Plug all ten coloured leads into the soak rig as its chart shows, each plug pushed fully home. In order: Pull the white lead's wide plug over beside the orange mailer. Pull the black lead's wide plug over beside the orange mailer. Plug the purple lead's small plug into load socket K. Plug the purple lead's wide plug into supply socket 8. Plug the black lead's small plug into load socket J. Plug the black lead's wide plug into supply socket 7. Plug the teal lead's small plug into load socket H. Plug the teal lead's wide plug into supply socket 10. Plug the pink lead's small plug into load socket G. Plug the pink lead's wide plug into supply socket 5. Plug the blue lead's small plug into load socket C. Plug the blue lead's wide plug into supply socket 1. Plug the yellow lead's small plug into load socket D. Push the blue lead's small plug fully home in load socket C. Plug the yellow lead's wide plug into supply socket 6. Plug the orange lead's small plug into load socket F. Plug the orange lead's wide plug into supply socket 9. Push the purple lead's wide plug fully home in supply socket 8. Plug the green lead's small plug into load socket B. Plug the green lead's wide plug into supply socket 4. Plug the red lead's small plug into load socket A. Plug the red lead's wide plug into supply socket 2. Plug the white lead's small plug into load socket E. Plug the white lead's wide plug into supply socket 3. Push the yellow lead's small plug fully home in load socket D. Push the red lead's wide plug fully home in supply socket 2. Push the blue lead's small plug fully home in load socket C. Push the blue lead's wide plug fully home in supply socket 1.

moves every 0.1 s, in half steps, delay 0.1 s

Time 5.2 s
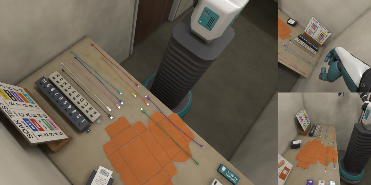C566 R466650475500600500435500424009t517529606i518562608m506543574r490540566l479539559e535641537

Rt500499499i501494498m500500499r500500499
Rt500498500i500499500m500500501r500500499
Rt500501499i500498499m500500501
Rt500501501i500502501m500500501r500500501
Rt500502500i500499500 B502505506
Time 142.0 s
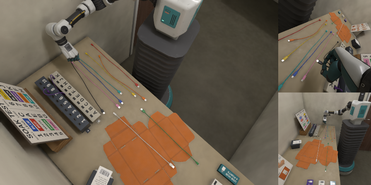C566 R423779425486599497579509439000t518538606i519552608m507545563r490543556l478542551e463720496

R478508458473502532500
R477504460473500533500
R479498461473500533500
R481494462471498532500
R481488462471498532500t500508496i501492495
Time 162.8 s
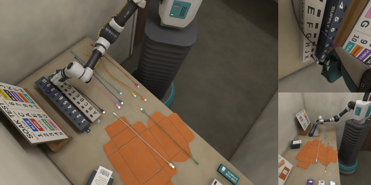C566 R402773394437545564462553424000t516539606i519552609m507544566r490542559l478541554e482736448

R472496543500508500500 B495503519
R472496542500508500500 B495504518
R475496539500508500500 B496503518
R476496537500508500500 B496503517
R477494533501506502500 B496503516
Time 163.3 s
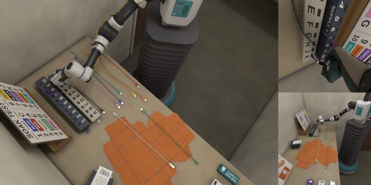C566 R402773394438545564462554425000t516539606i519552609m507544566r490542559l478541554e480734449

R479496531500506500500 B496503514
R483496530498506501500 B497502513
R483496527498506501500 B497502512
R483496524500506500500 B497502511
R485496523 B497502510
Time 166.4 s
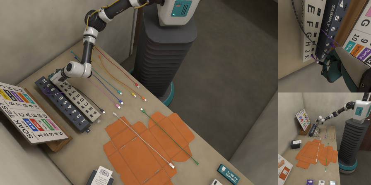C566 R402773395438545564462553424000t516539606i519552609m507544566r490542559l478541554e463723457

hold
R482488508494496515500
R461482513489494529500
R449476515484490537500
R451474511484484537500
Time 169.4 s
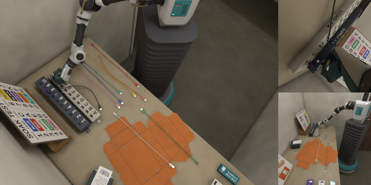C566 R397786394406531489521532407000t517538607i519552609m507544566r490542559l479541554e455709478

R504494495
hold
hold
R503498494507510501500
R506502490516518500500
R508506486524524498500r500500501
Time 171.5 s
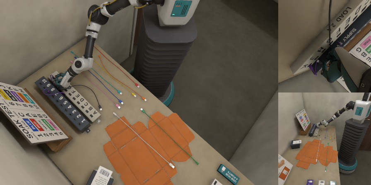C566 R398789391405529512504549413000t517538607i519552608m507544565r490542558l479540553e465726472

R501506497493486508500t501505498
R501504493497494504500t501504498m500500499r500500499l500501500
R501500490m499500500
R502500492
R503500494499500498500m500500501r500500501
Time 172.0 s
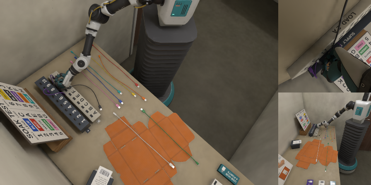C566 R398790390403522500510544411000t517538607i519552608m507544566r490542559l479541553e466726474

R503500494498500497500l500499501
hold
hold
hold
R501494502
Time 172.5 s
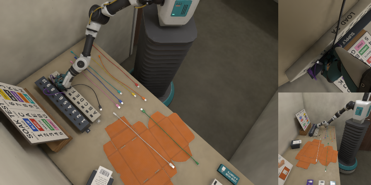C566 R398791389403524500511543410000t517538607i519552608m507544567r490542560l478540554e466727473

R499492503
hold
hold
hold
hold
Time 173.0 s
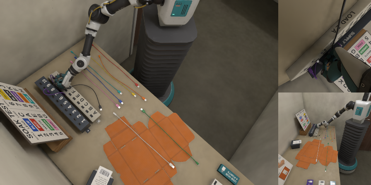C566 R397791389403524500511543410000t517538607i519552608m507544567r490542560l478540554e466726474

hold
R503498496
hold
R504500495
hold
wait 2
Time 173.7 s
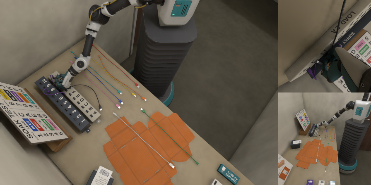C566 R397791389403524500511543410000t517538607i519552608m507544567r490542560l478540554e466727473

R505496502497496506500
R506496503495492512500
R506498503491492512500
R506498503487494510500
R506498503487494505500t501505498i501495497m500500499r500500499l501501499
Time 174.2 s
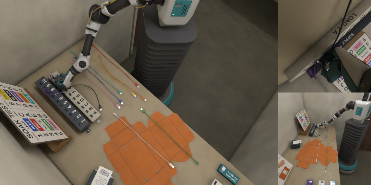C566 R398790389402518496512541410000t517538607i519552608m507544567r490542560l478540554e466727474

R505498504488494502500t501506497i501494496r499500498
R504498503t502507497m500500498l500501498
Rt502507496i501493495m500500498r500501498
R504498500500498500500t502508496i502492495m500501498r500501498l500501498
Rm500501498
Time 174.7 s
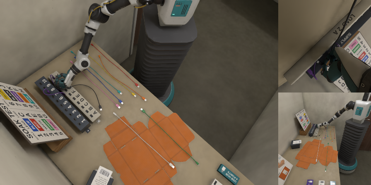C566 R398790389402516491514534407000t516538607i519552609m507544565r490542558l478541552e466726475

hold
hold
R500496500
R498496501
R497494499
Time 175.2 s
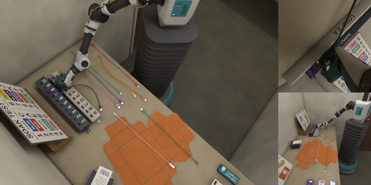C566 R398790389402516490515534407000t517538607i522551608m507545563r490543556l478542551e465726475

R501492497t502507496i498494496
Rt502505497i498496497
Ri498496498m500499502r500500501l500499501
R503496498i501496498r500499502l501499502
Rt501505498m500499503
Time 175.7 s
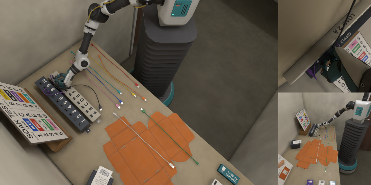C566 R398790389402516490515534407000t517538607i519551608m507545563r490543556l478542551e465725475

R503500501499500498500r500499502
hold
R501498502499500498500t501505497
R503498501t501506497i500495497r500501499
Rt502507496i501494496m500500499l500500499
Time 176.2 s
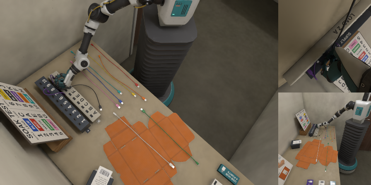C566 R398790389402517490515533407000t517538608i520552608m507544566r490541559l479541553e465725475

Rm500501498r500501498
Rt502508495i501493495l500501498
Rm500501498r500501498
hold
R502498499498500501500
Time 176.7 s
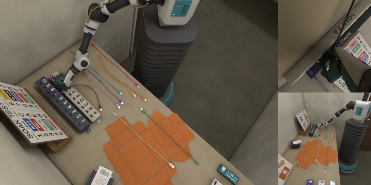C566 R398790389402517490515533407000t516538607i519551608m507545564r490543557l478542551e465725475

R503498501496500500500
R503498501493500499500
R502496503490498494500
R500498504486496492500
R499498507486494487500
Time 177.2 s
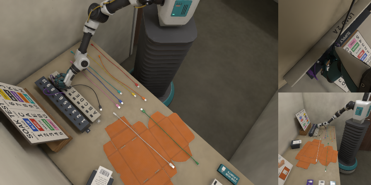C566 R397790389402517489516529406000t516538607i519551608m507545563r490543556l478542551e465725475

R498498505486494487500
R500498504491496489500
hold
hold
hold
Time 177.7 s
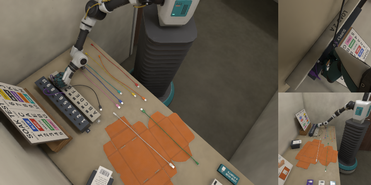C566 R397791390404524484521519404000t516538607i519551608m507545563r490543556l478542551e462721475

R506498503495502496500
R507498505489502492500
R509498509485502490500
R509498509486500492500
R512500509488500491500
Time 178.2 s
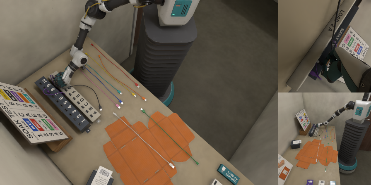C566 R397790391405527483521513403000t516537607i519551608m507545563r490543556l478542551e461720476

R511500508490500490500
R508500507490500490500
R507502505492500491500
hold
R506502503
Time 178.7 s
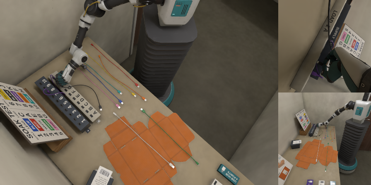C566 R398790392407532481521503402000t516537607i519552608m507545563r490543556l478542551e460718477

hold
hold
hold
R504508503t503510494i502492495
R505516504t503514492i503489493
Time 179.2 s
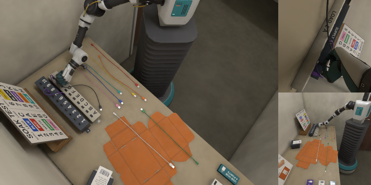C566 R399790392408533480521502402000t516537607i519552608m507545563r490543556l478542551e460717478

R505520504i503488493
R504524507i503488492
R503522505
R503526510
R503530510
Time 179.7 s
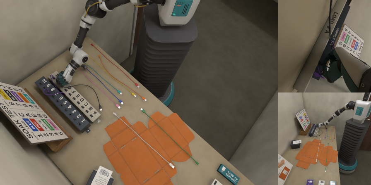C566 R399792393407532480522502402000t516538608i519552608m507545563r490543556l478542551e461720477

R501532511503502496500
R501534511
hold
hold
hold
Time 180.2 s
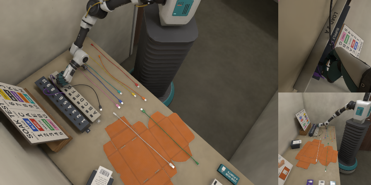C566 R399792393407531480522501402000t516538607i519552608m507545563r490543556l478542551e462720476

R501524511502500499500
R502516508
R501506506
R501500506502502499500
R503498505t503510494i502493495m500499502r500499502l500499501
Rt502501498i500502499m499500504r500496504l501498503
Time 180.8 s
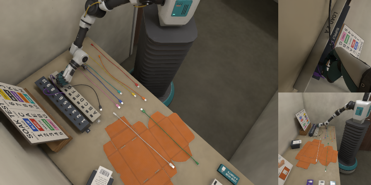C566 R399792393407532480521501402000t516538608i519552608m507545563r490543556l478542551e461719477

Rt501495500i499509500m499500508r500498508l501498507
Rt500494500i497510501m500500506r500499507l500499504
Rt500494500i498510502m500500506r500500505l500499503
R503498498i498508502m500499504l500500502
Rt500500499i498503501r500500502
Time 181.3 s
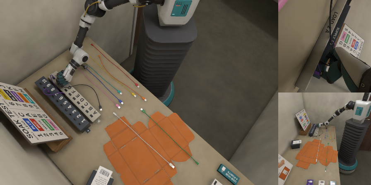C566 R399792394407532480521502402006t518533607i519562608m506545572r490540565l479539557e461719478

R505494497i500499500l500500502
R511488499
R517484502
R527474503i500498499
R535464505t500499500i500499499
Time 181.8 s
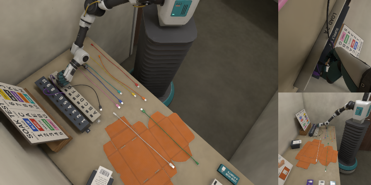C566 R401791394407532480521501402005t518533606i518562608m506544574r490540566l478539559e461718479

R539446504498498501500t500502499i500497498m500500499r500500499
R538434502495500503500t499500500i499500500m500500501
R536438498488508495500t500503499i500497499m500500499
R535452497483518486500t501505498i501495498m500500497r500500497l501500497
R528470493478524480500t501507497i501493497
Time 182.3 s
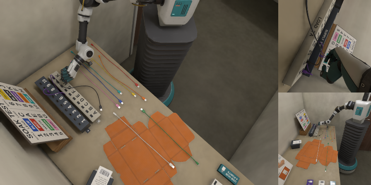C566 R409779395408533481519496402003t517534605i518560607m506544573r490540566l478539559e455706482

R521480493477526479500t500498501i500502501m500500502r500500501l500500501
R516490491475526480500m500500502l500500502
R514494488474526478500t499495503m500500502
R514496488474526478500m500500501l500500501
R515496487476526477500
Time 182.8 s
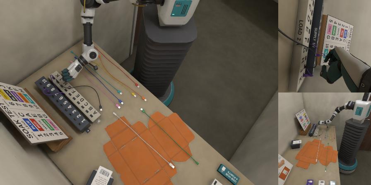C566 R413777393412547492496476403003t518534606i518560607m506543573r490540566l479539559e455707482

R518498487476526477500
R519500485476526477500
R522502486476524474500
R523502485476524474500
R527504483478524473500
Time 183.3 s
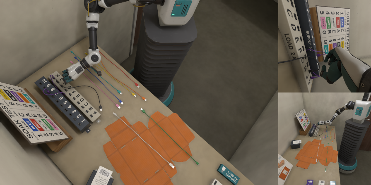C566 R417778391422562498470461413004t517534607i518561607m506543574r490540566l479539560e460716482

R530506481478524473500
R534506479478524473500
R536506478479524471500
R539508476479522471500
R541508475481522470500
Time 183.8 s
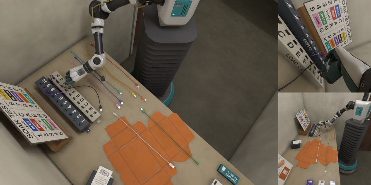C566 R425781386438578500445456429004t517534607i518561607m506543574r490540566l479539560e466725480

R544510473481520470500
R548510471481520467500
R551512469481520467500
R557512466483520466500
R560514464483518466500
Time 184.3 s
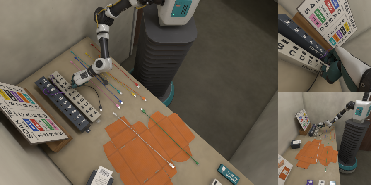C566 R436784380459591495424463446004t517534607i518561607m506543574r490540566l479539560e472733476

R564514462485516465500
R569514459484516463500
R573514454484514463500
R578512451484514463500
R581512448486512462500
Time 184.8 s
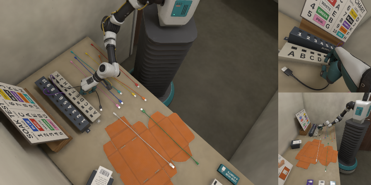C566 R452789370486598486410481461004t517534607i518561607m506543574r490540566l479539560e482742469

R577518450487510464500
R568532457490508469500
R544548473494504481500
R524556489
R506540499499500498500
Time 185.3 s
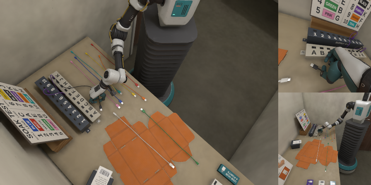C566 R467796360508597478405500468004t517534607i518561607m506543574r490540566l479539560e494749460

hold
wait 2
R503498501
hold
R504506500500504500500
R508514498498510501500
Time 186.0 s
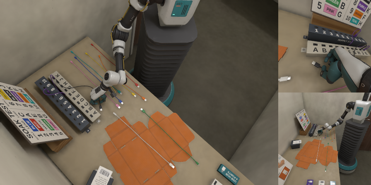C566 R468800360508597478405500468004t517534607i518561607m506543574r490540566l479539560e497750460

R511520496498514501500
R511520496498514501500
R508520498
R504518500
R502514499
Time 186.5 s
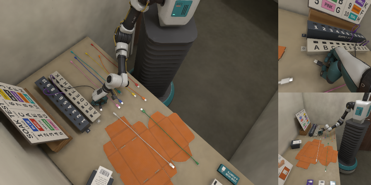C566 R469805360506597476403500476004t517534607i518561607m506543574r490540566l479539560e502752457

R502510499
R500510500
R501508502
R501506502
hold
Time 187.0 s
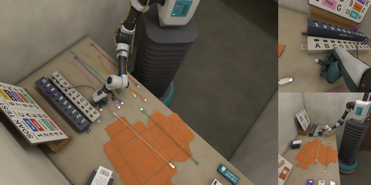C566 R469808359506597476403500476003t518534606i518561607m506543574r490540566l479539560e503752457

Ri499499501
Rt500504501i500496501
hold
Ri501495500
Ri501495500
Ri500495500
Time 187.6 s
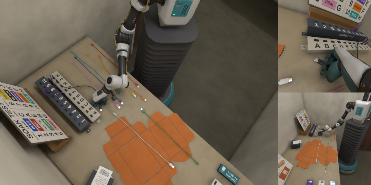C566 R469808359506597476403500476000t518538606i519557608m506543574r490540566l479539560e503752457

R503506501t499496500i500496500
Rt500498500i500499500
Rt500502499i501497499m500500499r500500498l500500499
R504502503m500500497r500500497l501500497
R504494503
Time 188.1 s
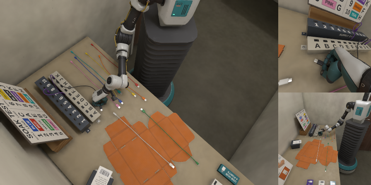C566 R469808359506597476403500476000t518537605i519553607m506543574r490540566l479539559e503752457

R503486501t500503499i500497499m500500497r500500497
R503478501t500504498i500496498m500500497r500500497l500500498
R502470499m500500497l500500498
R503462501t500502499i500498499m500500497r499500497l500500498
R503452501m500500497r499501498l500501498
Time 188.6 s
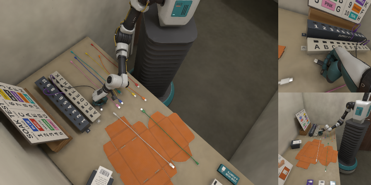C566 R469805360506597476403500476000t518538606i519552607m506543569r491540561l479539555e502752457

R503444501m500501498
R500446500
R500456500
R503472501
R503484501
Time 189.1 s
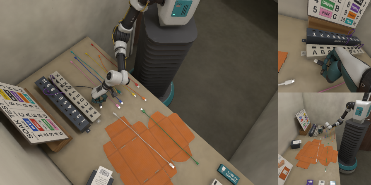C566 R469794360506597476403500476000t518538606i519552607m506544566r490541559l478540554e498751458

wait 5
R500498500
hold
hold
hold
R497472515t500503499r500501500
R492450527501496502500i500497499
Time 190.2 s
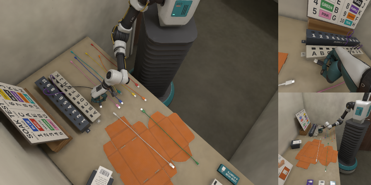C566 R469793360506597476403500476000t518538606i519552607m506544566r490541559l478540554e497750458

R491440528506484503500m500500499r500501499l500501499
R494452515512472505500t500504498
R496466500515464506500i501496498
R498476492513462507500m500500499
R499482489513460507500r500501499
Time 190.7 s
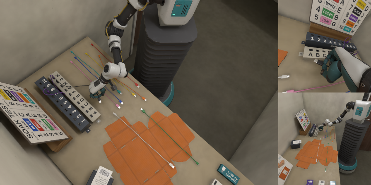C566 R467783364506598483407499462000t518538606i519552608m507544565r490542558l478541553e487745463

R500484488513460507500
R499486487511460508500
R499486487509460509500
R497486486509460509500
R496486489510460510500
